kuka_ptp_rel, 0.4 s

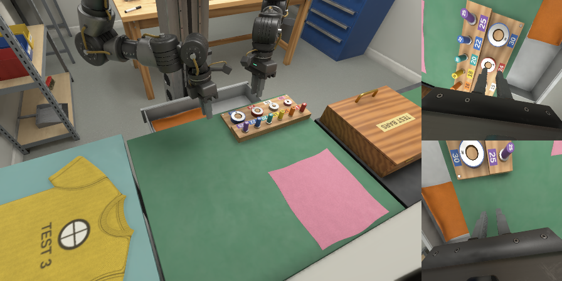R joints -17 16 -32 126 -17 -90 -32, 265 -140 902, 21 6 -98, 97 -10 20, 20. L joints -8 15 -49 121 -2 -94 -42, 270 76 902, 17 -9 -98, -98 7 -18, 20. Torso joints 945. Base. Camera 714 -448 1406, -52 38 -76, 56 82 2

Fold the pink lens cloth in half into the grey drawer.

R: PTP_REL {A1 5.33, A2 -7.71, A3 3.54, A4 -3.39, A5 2.41, A6 -2.69, A7 -4.11}
L: PTP_REL {A1 0.33, A2 -8.51, A3 16.19, A4 -2.20, A5 1.41, A6 -1.90, A7 -22.83}
